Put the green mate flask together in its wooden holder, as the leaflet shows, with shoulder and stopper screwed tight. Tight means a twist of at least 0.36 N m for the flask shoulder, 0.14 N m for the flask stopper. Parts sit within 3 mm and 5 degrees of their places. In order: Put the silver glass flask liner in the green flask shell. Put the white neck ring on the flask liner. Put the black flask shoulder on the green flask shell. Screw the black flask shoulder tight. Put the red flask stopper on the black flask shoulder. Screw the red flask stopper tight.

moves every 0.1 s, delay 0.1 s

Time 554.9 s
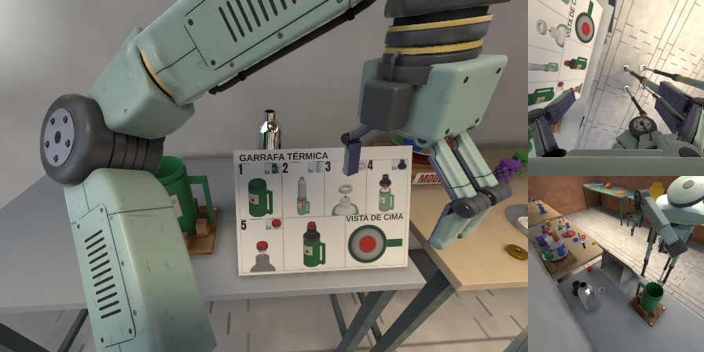C535 R538543298512599496539491408120e454530308

hold
R500497500
R500490500e500491500
R500482500e500482500
R500476500e500476500
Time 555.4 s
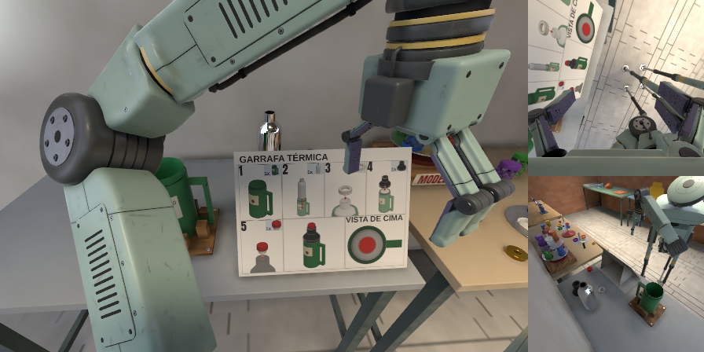C535 R538542298512599496539491408120e455530307

R500473500e501475499
R500474500e501475499
R500478500e500478500
R500486500e498482502
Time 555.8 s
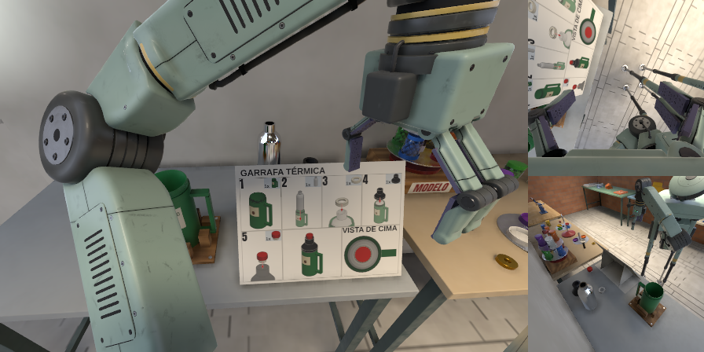C535 R538541298512599496538491408120e455529307

R500494500
hold
hold
hold
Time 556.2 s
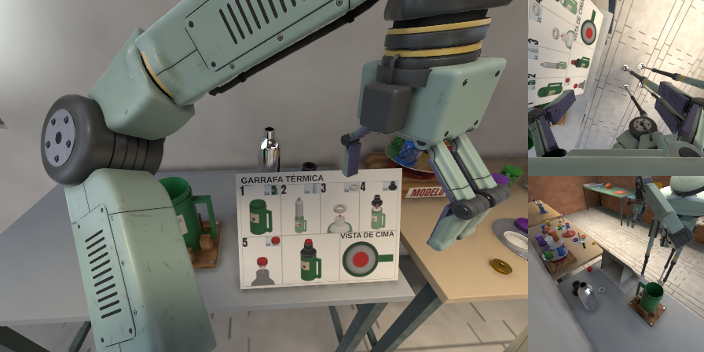C535 R538543298512599496539491408120e454530308

hold
hold
B502495501
B505488504
B508480506
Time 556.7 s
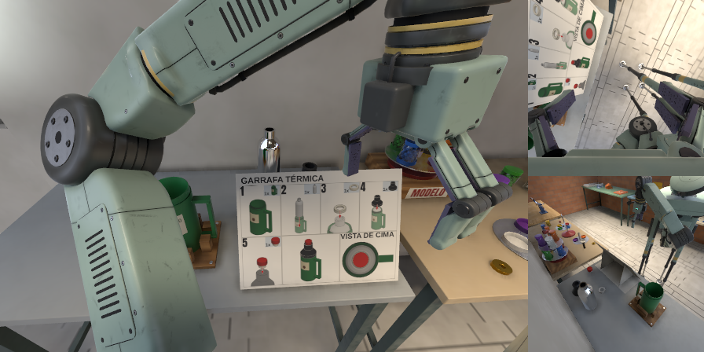C535 R538543298512599496539492408120e455530308

B510473508
B512467510
B514463511
B516460512
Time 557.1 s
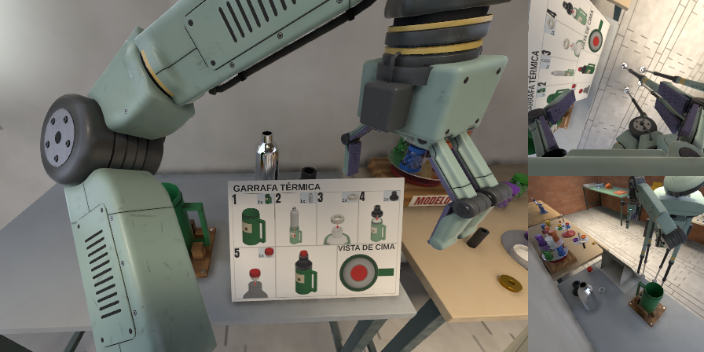C535 R538543298512599496539491408120e454530308

B516458513
B516458513
B515461512
B514464511
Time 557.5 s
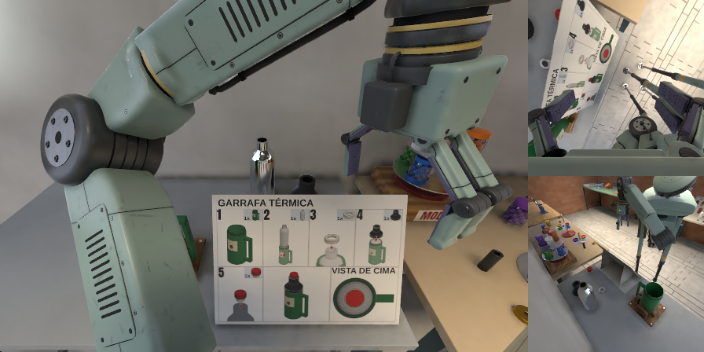C535 R538543298512599495539491408120e454530308

B513468510
B511473508
B508480506
B504487504
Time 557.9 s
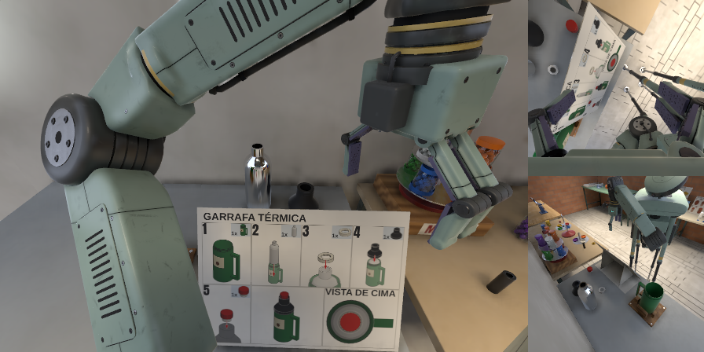C535 R538543298512599495539491408120e454530307

hold
hold
hold
hold
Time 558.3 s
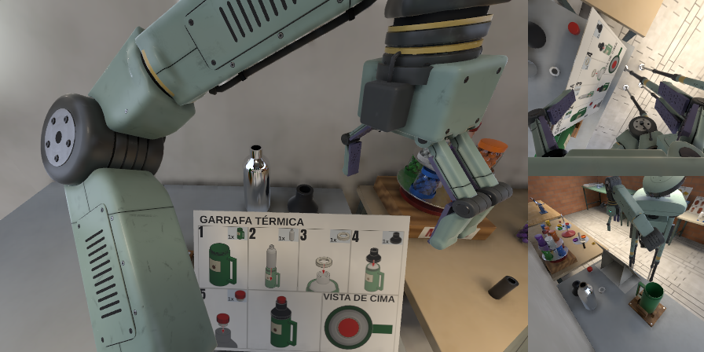C535 R538543298512599496539491408120e455530308

hold
R497501506500497500500
R493501513502493499500
R488503526507487498500
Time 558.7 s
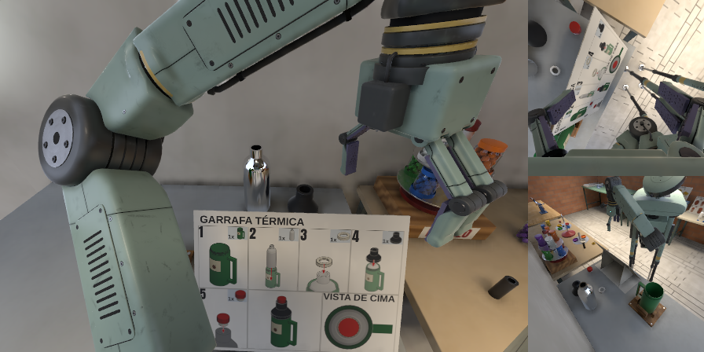C535 R537543300512599497543492410120e453531307

R483504538513482497500
R477505550519476495500
R473506557523474494500e467507478
R472507559518474495500e473509483
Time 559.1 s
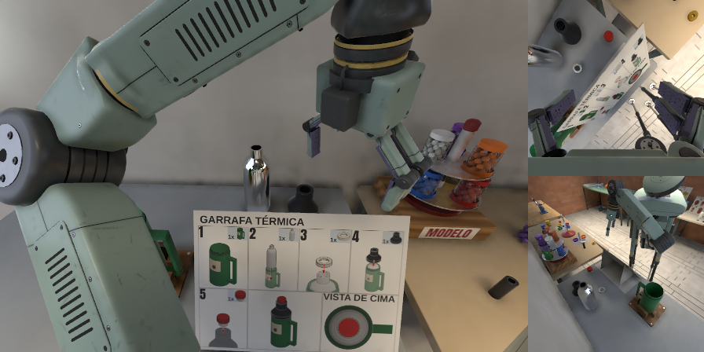C535 R528545319515596524568507427120e441533300

R472507559512475496500e480508488
R472508558506476496500e487506492
R472509558503478496500e491506495
R471510559502479496500e494507499
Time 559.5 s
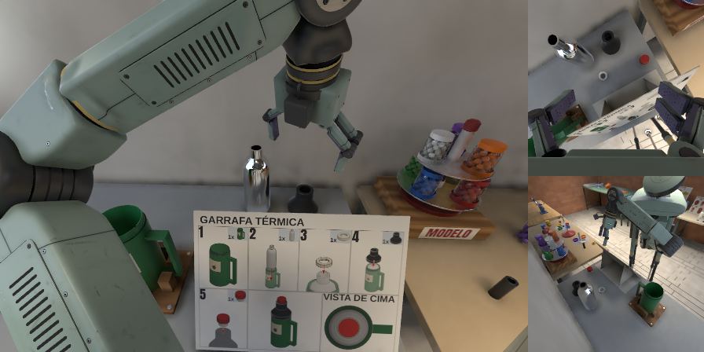C535 R517549343510592538589509455120e435536296

R472510557502481496500e496507502
R472511557503481496500e497508503
R473513557504482496500
R473515556504484496500
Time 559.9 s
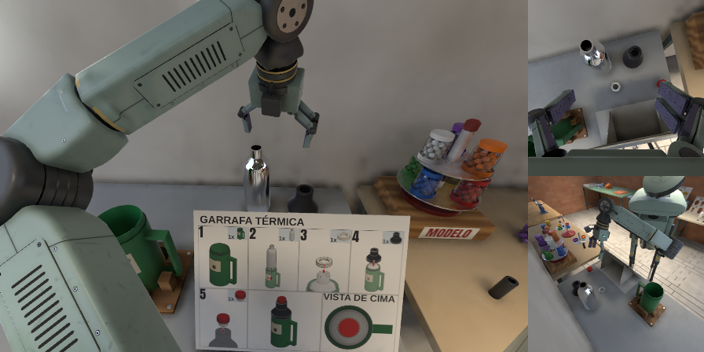C535 R505553366504591542598505480120e434538298

R475516552503487496500
R479518544503489497500
R484518534502492498500
R491515521501495499500
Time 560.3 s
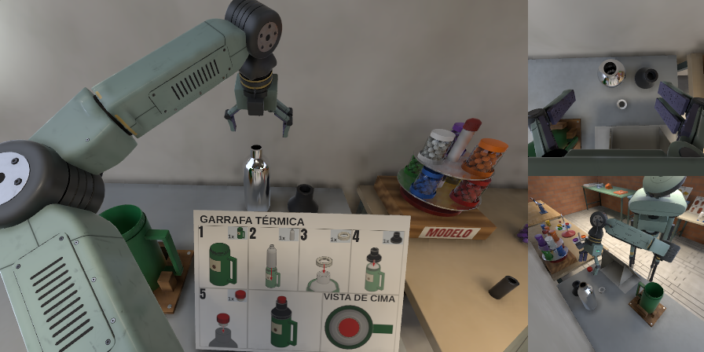C535 R497560384501589545600501496120e435542301

R495512512
R498508505501499500500
R499505502
R500502500
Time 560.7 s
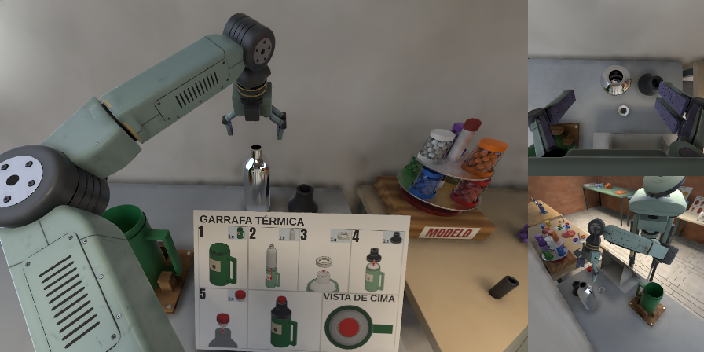C535 R495564387501589545600500498120e434544302

R501501500
hold
hold
R500500500
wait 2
R500506503500500500460
R500513507500500500460
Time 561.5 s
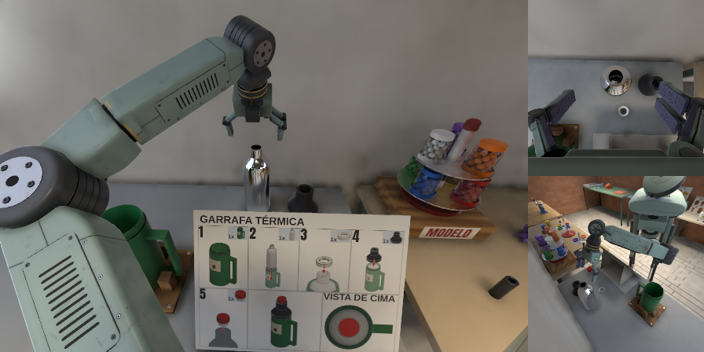C535 R495564387501589545600500498120e434544302

R500524512500500500460
R499530515500500500460
R500530515500500499460e498518508
R500524512501500500460e498517507
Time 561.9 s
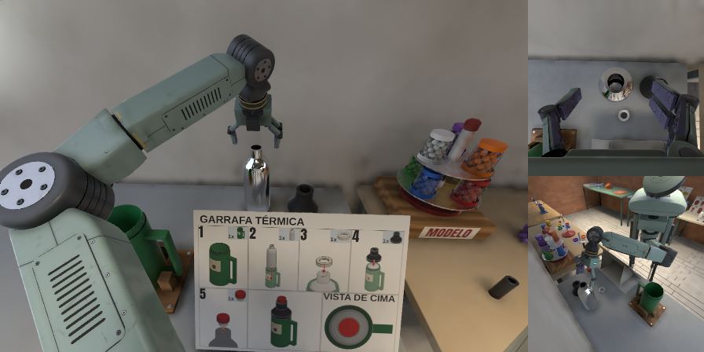C535 R495574392501589545600500498097e434550305

R500519509501500500467e500511506
R500515507
R500509505
R500506503
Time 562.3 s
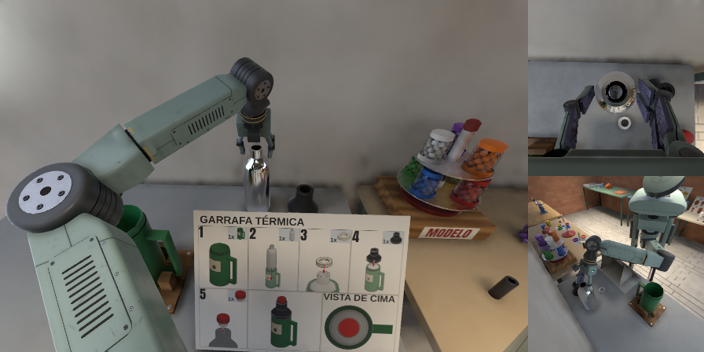C535 R495582396501589546600500498061e434554307

hold
hold
R500500500
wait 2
R500500500500500500460
R500500500500500500460
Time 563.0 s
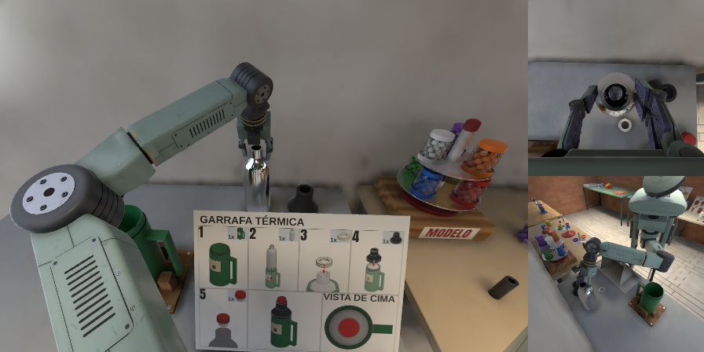C535 R495583397501589546600500498060e434554307

R500500500500500500460
R500500500500500500460
R500501500499500500460
R499502500499500500490
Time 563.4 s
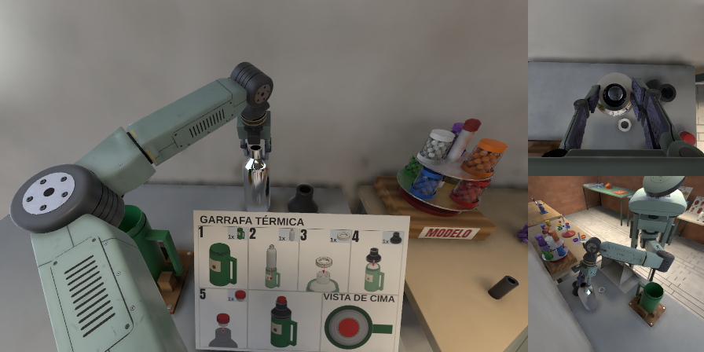C535 R495582397501589546600500498048e434554307

R499503501500500500490
R499504501500499501490
R499504501500500501490
R499504501500500501490
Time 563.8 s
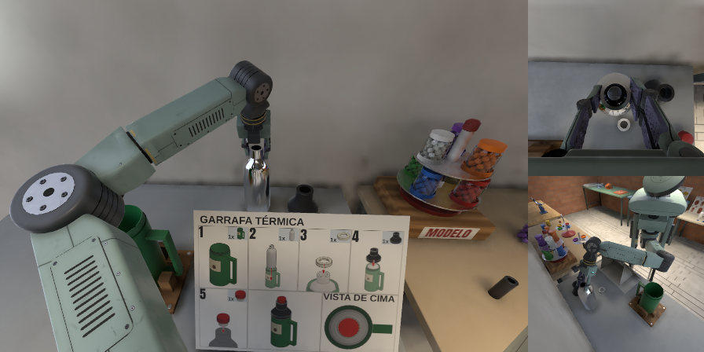C535 R496582397502589546600499499044e434554307

R498501501
R498495501
R498483500
R498466497
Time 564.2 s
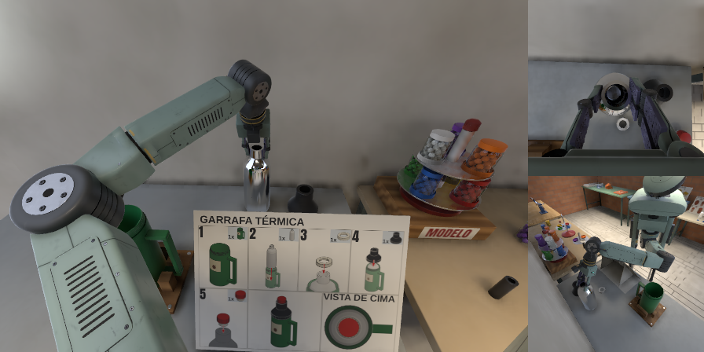C535 R495581397502589545600499498042e435552307

R496452491500499500500
R491444484500498500500
R487444476501497500490
R484447469501497501500
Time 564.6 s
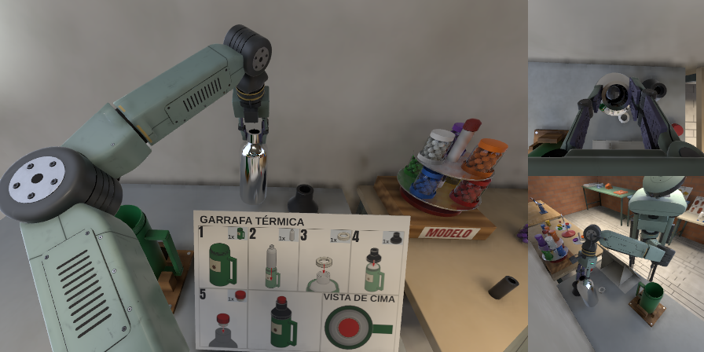C535 R493561392500589545600500500042e436542302

R482452464500496500500e493480477
R480456461500495500500e491482476
R478459458500494500500
R476461455500494501500
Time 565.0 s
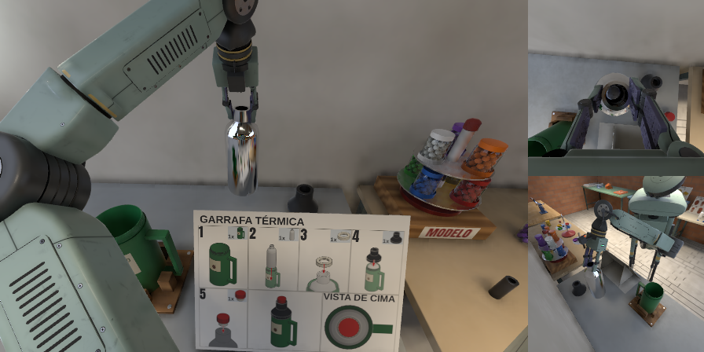C535 R485542377498589545600500506042e433534292

R477465455500494500500
R477468456500493500500
R479473459500493500500
R482478466500494500500
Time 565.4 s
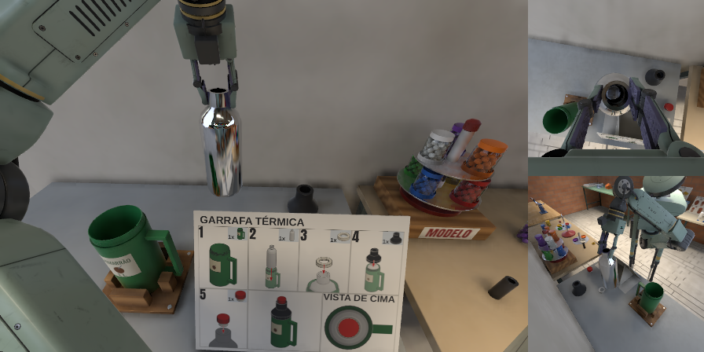C535 R476528359494589545599500515042e429528280

R486484475499495500500
R491490484499497500500
R495494490500498501500
R497497494
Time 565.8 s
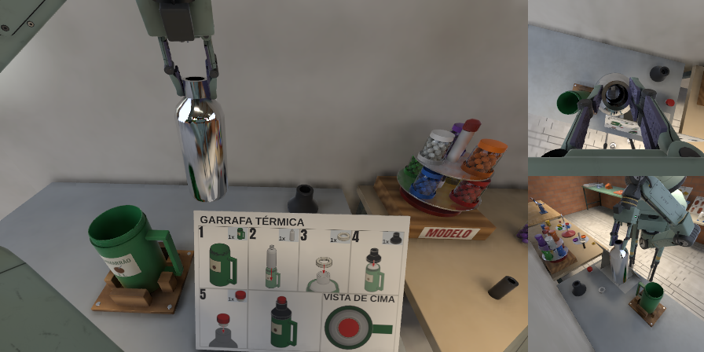C535 R471522350491589544598500521042e427526274

R498498496500499500500
hold
hold
hold
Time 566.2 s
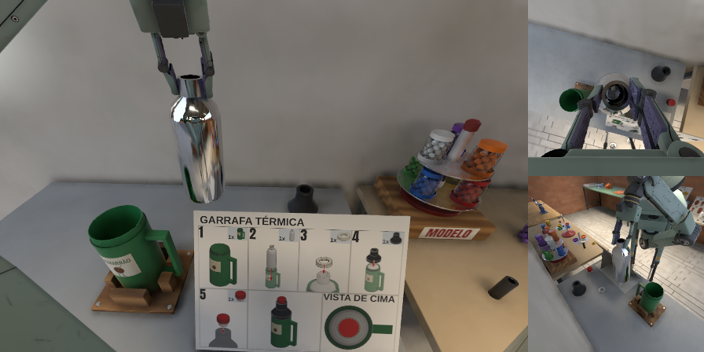C535 R470522348490589544598500522042e427526273

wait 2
R493499497500498500500e498503500
R485499494500496500500
R471499488500492499500
R459500483500488499500
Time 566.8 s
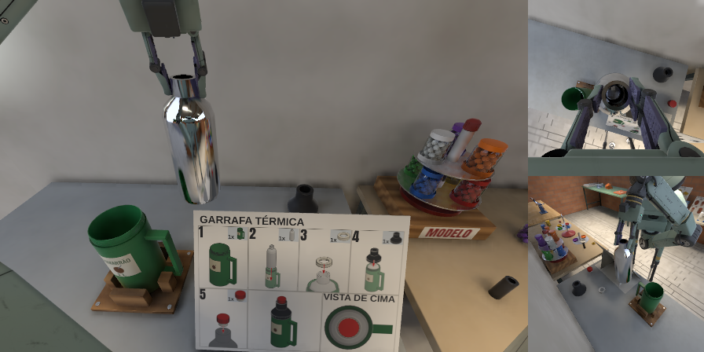C535 R464522346488589543596499527042e425528271

R452500480500486499500
R451499480501485499500
R452499479501485498500e490503468
R451499479501485498500e492503467
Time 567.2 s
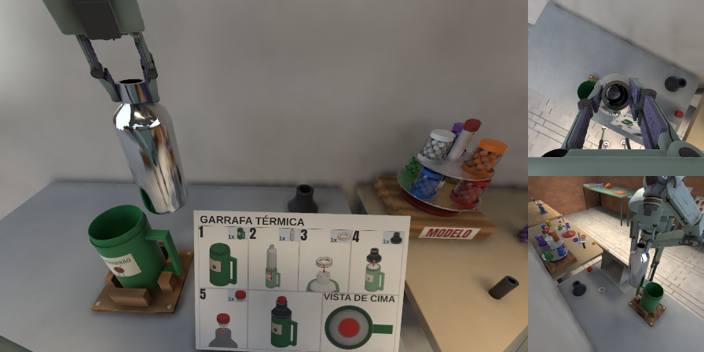C535 R444522338482589541589497546042e420530258

R456500481500488499500e494503472
R462501485500489499500e495503478
R470502488500491499500
R476504490500493500500
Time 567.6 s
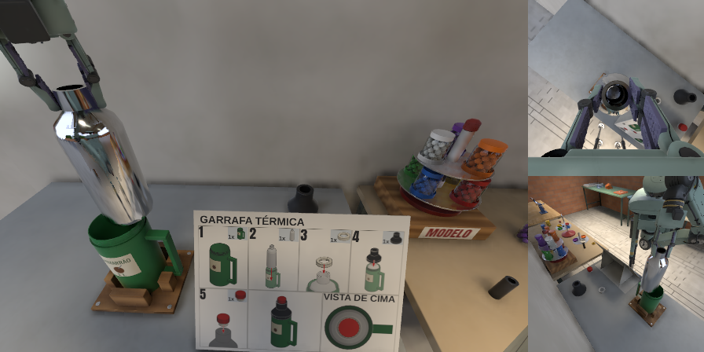C535 R428522331477589539580495560042e417532249

R483510492500495500500e498503482
R488517495e499502478
R495523497500498500500e496507481
R498529499
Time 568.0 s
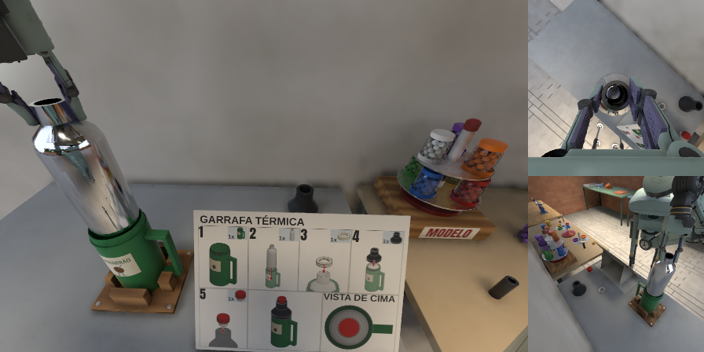C535 R423529329475589538577495564042e416533242

R500538500
R500546500
R500550499
R500550499
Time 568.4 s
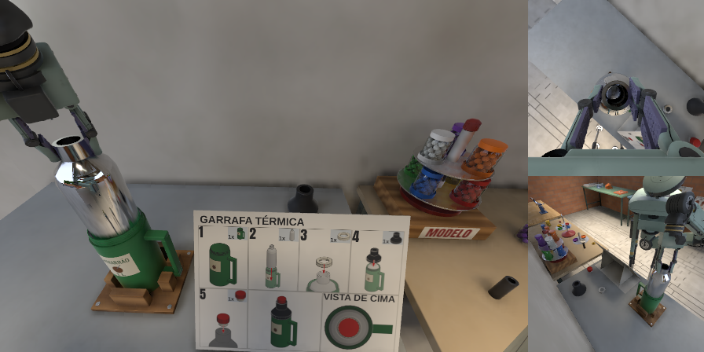C535 R423547329474589538577495564042e411543237

R501549500e493520485
R501549500e497514481
R501544499e497514484
R500538499e496516490
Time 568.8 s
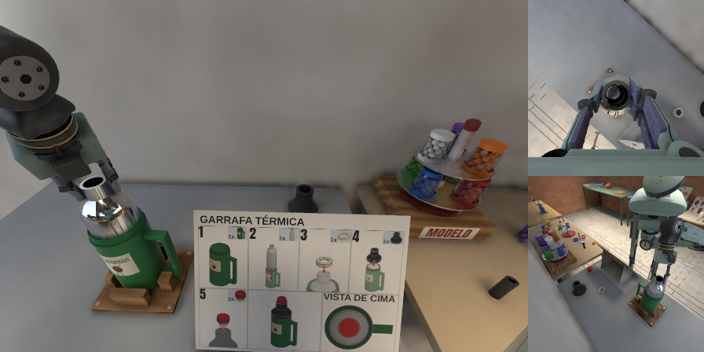C535 R423567329474589538577495564042e409551230

R500527499
R501517499
R501509499
R500505500
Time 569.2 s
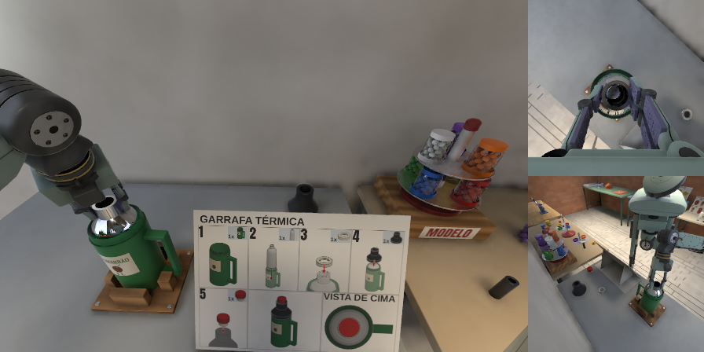C535 R423576329475589537577495564042e407555228

hold
hold
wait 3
R500501500500500500526
hold
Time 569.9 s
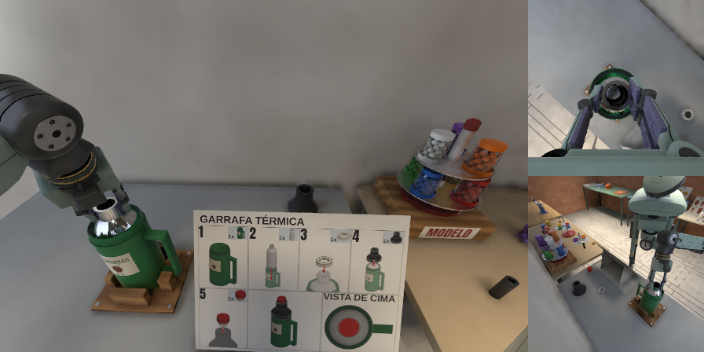C535 R423576329475589537577495564042e407555228

hold
hold
hold
hold
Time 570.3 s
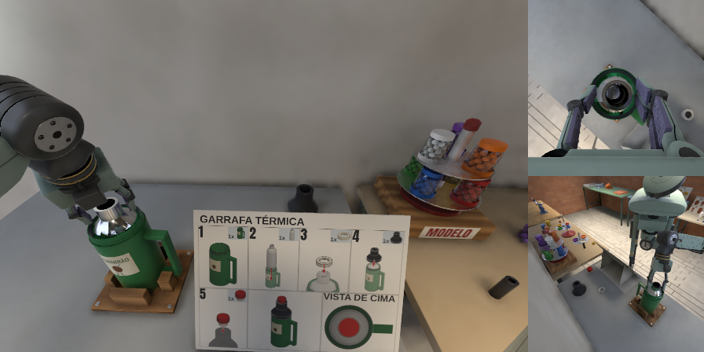C535 R423576329475589537577495564068e407555228

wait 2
R500496500
R500489500
R502480501500501500500
R506473502500502500500
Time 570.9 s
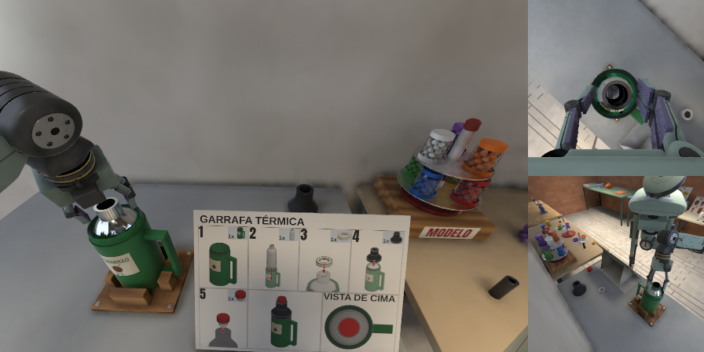C535 R423574329475589537577495564068e408553229

R518475508499505500500
R536483516498509500500
R550493523497513500500
R560498527496516500500
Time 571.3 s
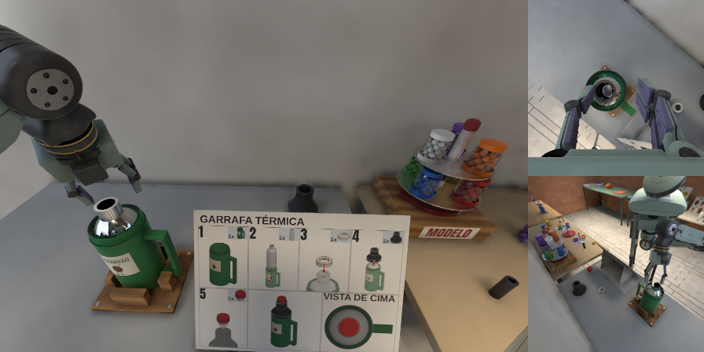C535 R433565333478590538582496557068e410546238

R563501529496517500500e507485550
R563502528498517500500e508490549
R564503529500517499500e510492548
R562505528501517499500e509505555
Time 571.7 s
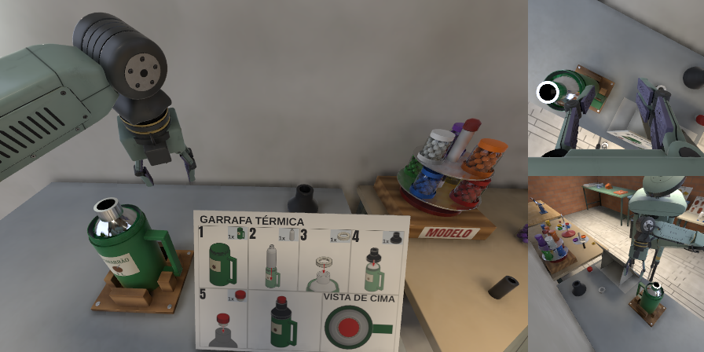C535 R459565345487592538593499536068e413540259

R562507528501517499500e512510559
R563511529500516498500e517507557
R560517527492514498500e527498555
R558524524481514499500e540497565
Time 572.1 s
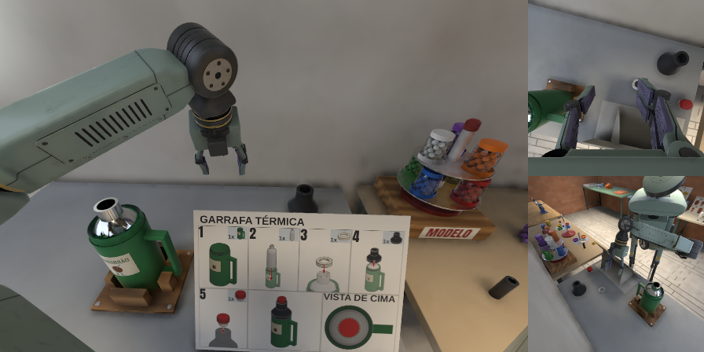C535 R484569357497592539599497514068e421542283

R548531520474511500500
R536535515475508500500
R522533509482505500500
R511526504490502500500
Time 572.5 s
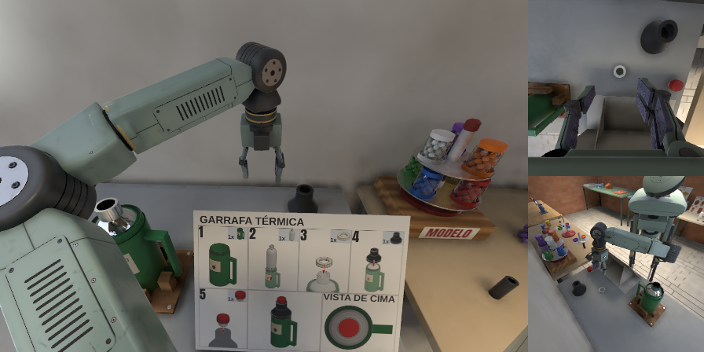C535 R502582364500600506600500500068e437545304

R503517501
R500509500
R500505500500500500500
hold
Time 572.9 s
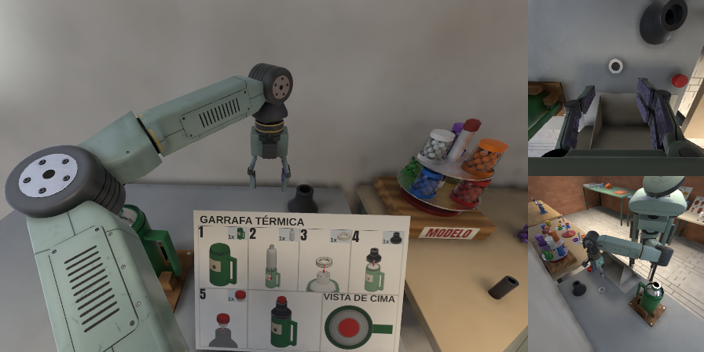C535 R504588364500600500600500499068e437547307

hold
hold
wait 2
R500502500
R502511501e500499499
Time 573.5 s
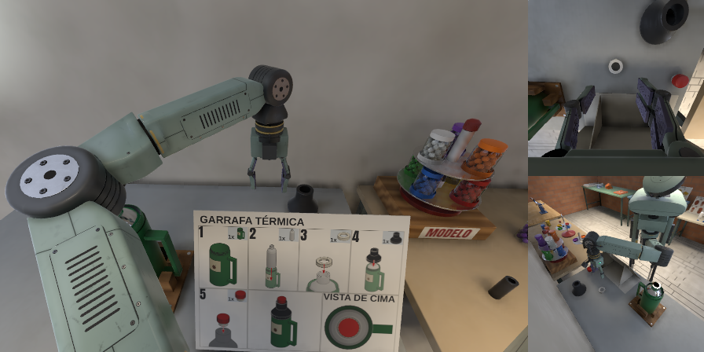C535 R504588364500600500600500499068e437547307

R504527503e501495498
R505542504e502492497
R502552503e502490496
R498554500e501490495
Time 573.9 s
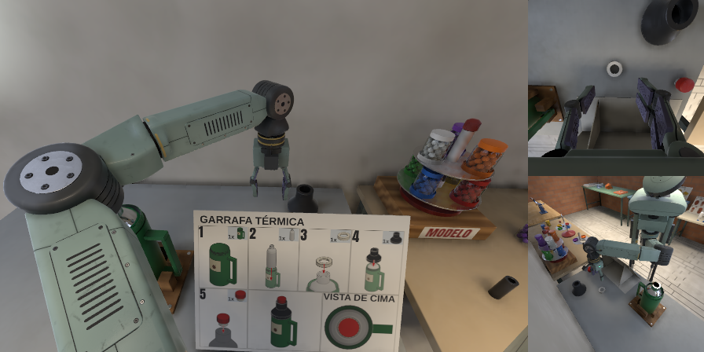C535 R506601366500600500600500499068e438544306

R495548498e501491495
R495533498e500494496
R497515499
R499504499
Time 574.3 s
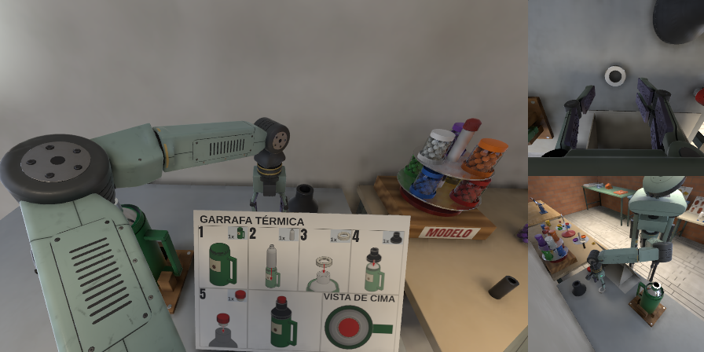C535 R504618365500600500600500499068e439542305

hold
hold
R500506500
R500513500e496514505
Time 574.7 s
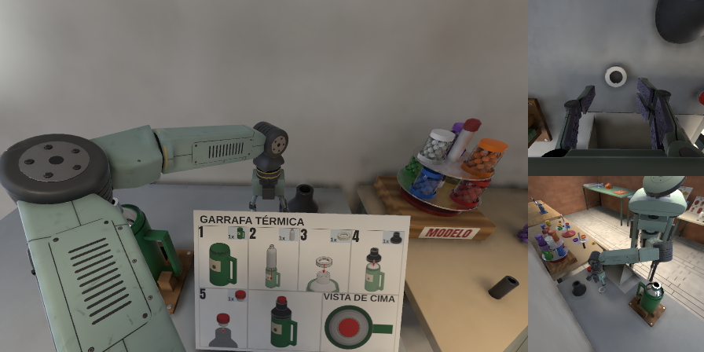C535 R504618365500600500600500499068e438542305

R500525500e491529509
R500532500500499500500e489539511
R500534499e492534509
R500531499
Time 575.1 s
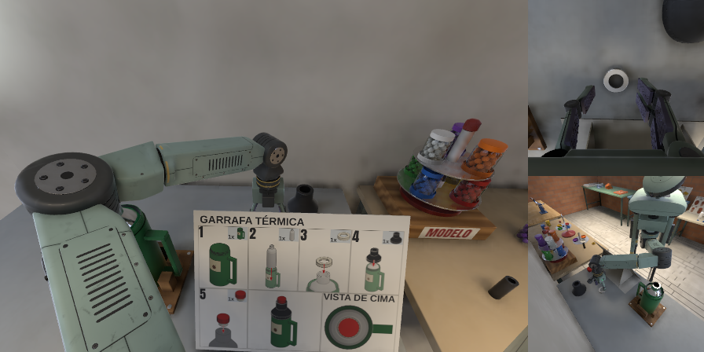C535 R504629365500600500600500500068e435556308

R500522500
R500514500
R500508500
R500505500
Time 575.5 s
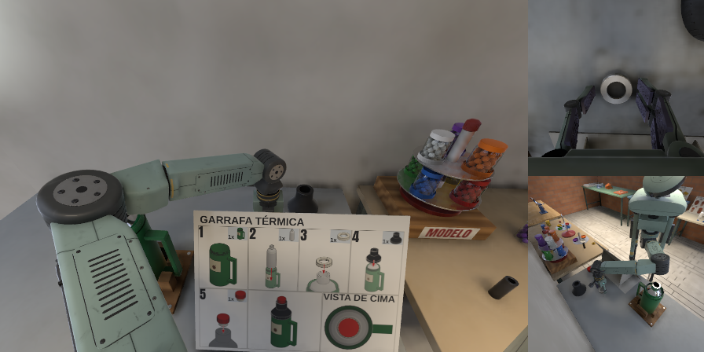C535 R504638365500600500600500500068e435559309

hold
hold
hold
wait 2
R500500500500500500460
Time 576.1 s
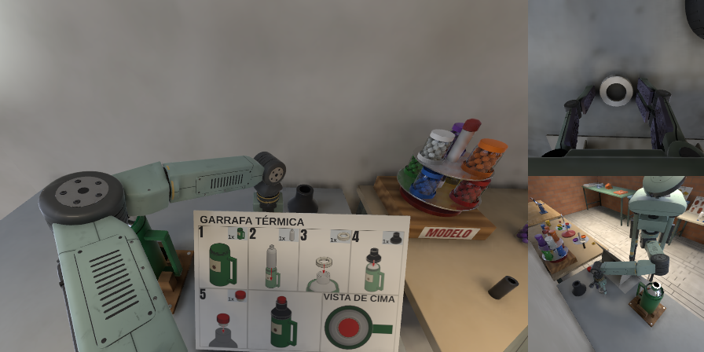C535 R504638365500600500600500500068e435559309

R500500500500500500460
R500500500500500500460
R500500500500500500460
R500500500500500500460
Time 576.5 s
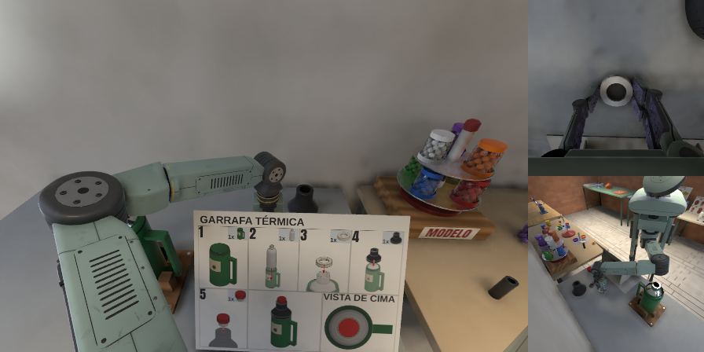C535 R504638365500600500600500500051e435559309

R500500500500500500490
R500500500500500500490
R500500500500500500490
R500496500
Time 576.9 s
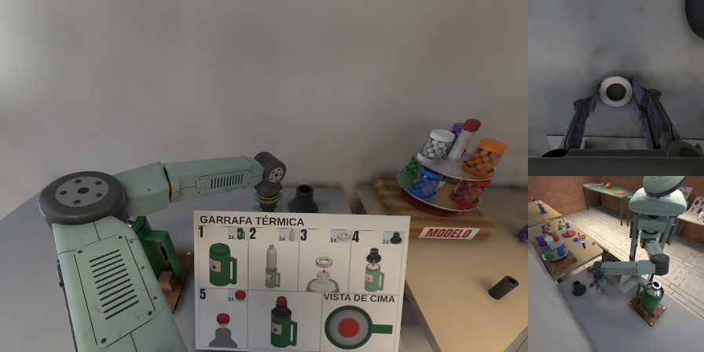C535 R504638365500600500600500500051e435559309

R500490500
R500477500504500500500
R499462500509500500500
R497448499518499499500e480484473
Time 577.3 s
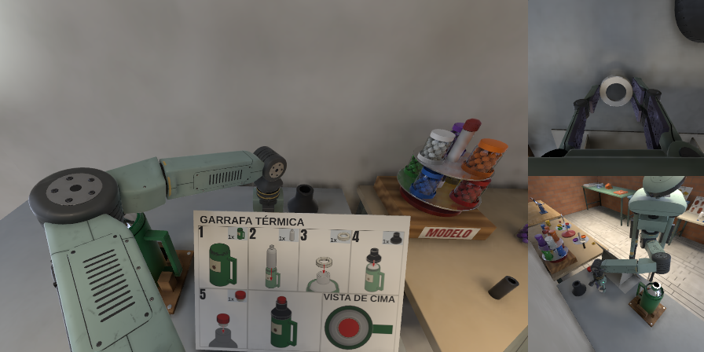C535 R504629365500600506600500500051e433554306

R494440499527499498500e469494463
R488436497528498498500e468498460
R484435494520496498500e476492463
R479439490510495499500e483498474
